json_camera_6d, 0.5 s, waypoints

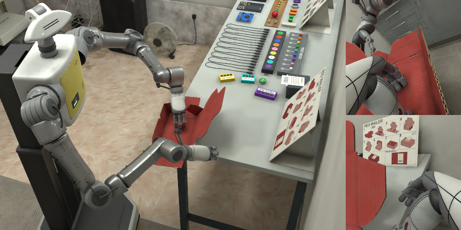R 144 153 1873, 19 4 98, 98 11 -19, 47, tips 13 19 135, 25 82 136, 6 82 135, -11 83 131. L 20 33 2060, 5 75 66, -14 -65 75, 49, tips 13 -18 134, 25 -84 135, 6 -83 135, -11 -84 131. Base. Camera 2240, -4 -74 -67
{"right": {"position": [0.144, 0.153, 1.873], "rotation": [0.117, -0.993, 0.019, 0.975, 0.111, -0.191], "gripper": 0.047, "thumb": [0.013, 0.019, 0.135], "index": [0.025, 0.082, 0.136], "middle": [0.006, 0.082, 0.135], "ring": [-0.011, 0.083, 0.131]}, "left": {"position": [0.020, 0.033, 2.060], "rotation": [-0.989, 0.130, -0.068, -0.137, -0.653, 0.745], "gripper": 0.049, "thumb": [0.013, -0.018, 0.134], "index": [0.025, -0.084, 0.135], "middle": [0.006, -0.083, 0.135], "ring": [-0.011, -0.084, 0.131]}, "base": [0.000, 0.000, 0.000]}

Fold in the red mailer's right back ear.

{"right": {"position": [0.108, 0.144, 1.888], "rotation": [0.092, -0.989, -0.115, 0.975, 0.112, -0.189], "gripper": 0.046, "thumb": [0.013, 0.019, 0.135], "index": [0.025, 0.082, 0.136], "middle": [0.006, 0.082, 0.136], "ring": [-0.011, 0.083, 0.131]}, "left": {"position": [0.019, 0.040, 2.066], "rotation": [-0.990, 0.125, -0.067, -0.132, -0.648, 0.750], "gripper": 0.052, "thumb": [0.013, -0.016, 0.135], "index": [0.025, -0.086, 0.136], "middle": [0.007, -0.084, 0.135], "ring": [-0.011, -0.085, 0.131]}, "base": [0.000, -0.001, 0.000]}
